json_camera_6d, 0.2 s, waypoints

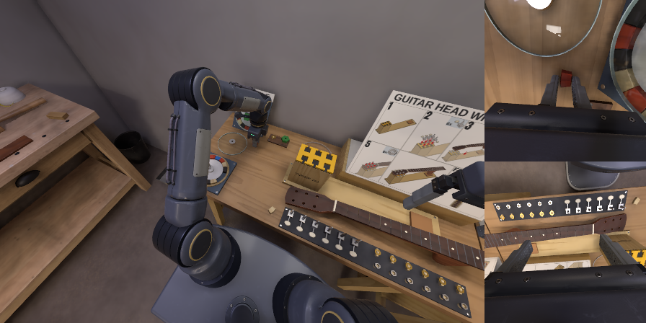R 382 102 326, 0 57 82, -90 -36 25, 110. L 66 -90 830, 1 57 82, 41 -75 52, 21. Base. Camera 649, 0 -57 -82
{"right": {"position": [0.382, 0.102, 0.326], "rotation": [-0.439, 0.735, -0.516, -0.898, -0.359, 0.252], "gripper": 0.110}, "left": {"position": [0.066, -0.090, 0.830], "rotation": [-0.913, -0.329, 0.241, 0.407, -0.750, 0.522], "gripper": 0.021}, "base": [0.000, 0.000, 0.000]}

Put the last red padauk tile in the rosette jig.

{"right": {"position": [0.382, 0.102, 0.326], "rotation": [-0.439, 0.735, -0.516, -0.898, -0.360, 0.253], "gripper": 0.110}, "left": {"position": [0.066, -0.090, 0.830], "rotation": [-0.914, -0.328, 0.240, 0.406, -0.750, 0.522], "gripper": 0.000}, "base": [0.000, 0.000, 0.000]}
